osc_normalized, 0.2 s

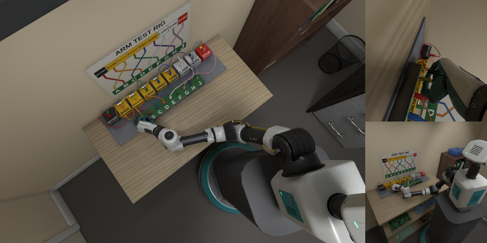R 507 -528 59, 1 -90 -44, 100 -4 9, 0, tips 17 35 106, 18 57 108, 7 45 63, -10 43 56, -22 41 51. Base. Camera 385 -243 1096, -7 -18 -98, -96 30 1

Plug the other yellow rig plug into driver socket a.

[-0.002, 0.006, -0.031, 0.004, -0.032, 0.001, 1.00, 0.000, 0.000, 0.000, 0.000, -0.007, 0.000, 0.000, 0.000, 0.000, 0.000, 0.000, 0.000, 0.000, 0.000, 0.000, 0.000, 0.000, 0.000]
